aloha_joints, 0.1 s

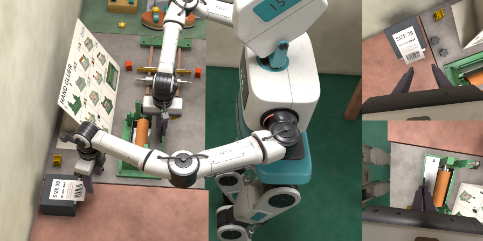R joints 108 5 -112 94 -72 70 -6, 402 29 116, 0 0 -100, 100 -3 0, 5. L joints 90 24 -91 50 -90 89 10, 619 241 115, 0 0 -100, -26 -96 0, 61. Torso joints 358. Base. Camera 407 1136 1616, -4 -61 -79, -100 -1 5
[1.565, 0.426, -1.591, 0.872, -1.562, 1.553, 0.178, 0.48, 1.892, 0.084, -1.948, 1.644, -1.254, 1.222, -0.100, 0.04, 0.358, 0.000, 0.000, 0.000]

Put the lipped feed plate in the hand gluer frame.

[1.564, 0.427, -1.591, 0.874, -1.562, 1.553, 0.179, 0.48, 1.888, 0.079, -1.964, 1.646, -1.259, 1.204, -0.097, 0.00, 0.358, 0.000, 0.000, 0.000]
